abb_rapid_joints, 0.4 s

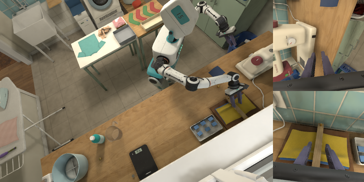R joints 107 22 -115 68 -109 74 -93, 705 -268 91, 52 -39 -76, -60 -80 0, 48. L joints 86 69 -74 120 66 -66 -48, 555 267 135, 69 -15 -71, -69 16 -71, 20. Torso joints 315. Base. Camera 301 -812 1230, -32 28 -90, 89 42 -18
T_ROB_R: MoveAbsJ [106.9,22.5,-115.3,68.1,-109.3,73.6,-93.0], vmax, fine, tool0;
T_ROB_R: g_MoveTo 47.7;
T_ROB_L: MoveAbsJ [86.4,69.1,-74.2,120.3,66.1,-66.4,-47.9], vmax, fine, tool0;
T_ROB_L: g_MoveTo 20.2;
Set_torso [315.1];
Set_base [0.0,0.0,0.0];

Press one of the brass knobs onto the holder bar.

T_ROB_R: MoveAbsJ [112.3,25.9,-115.9,88.4,-110.4,77.0,-83.4], vmax, fine, tool0;
T_ROB_R: g_MoveTo 56.7;
T_ROB_L: MoveAbsJ [86.3,69.2,-74.2,120.3,66.0,-66.4,-47.9], vmax, fine, tool0;
